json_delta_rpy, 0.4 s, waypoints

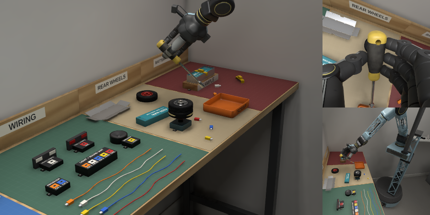R 481 659 214, 45 54 -71, 86 -47 19, 26, tips 0 -27 175, 30 21 177, 0 22 177, -30 18 178. Base. Camera -1209 875 712, 92 -10 -39, -11 -99 -2

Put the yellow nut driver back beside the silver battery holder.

{"arm": {"position": {"x": 90.6, "y": -5.3, "z": -51.0}, "rotation": {"roll": -20.3, "pitch": 7.0, "yaw": -20.1}, "grip": 0.07, "thumb": {"thumb_x": 0.0, "thumb_y": 26.0, "thumb_z": -11.3}, "index": {"index_x": 0.0, "index_y": -12.3, "index_z": -4.0}, "middle": {"middle_x": 0.0, "middle_y": -12.5, "middle_z": -4.0}, "ring": {"ring_x": 0.0, "ring_y": -11.3, "ring_z": -3.9}}, "base": {"forward": 0.3, "left": 0.0, "turn_left": 0.0}}
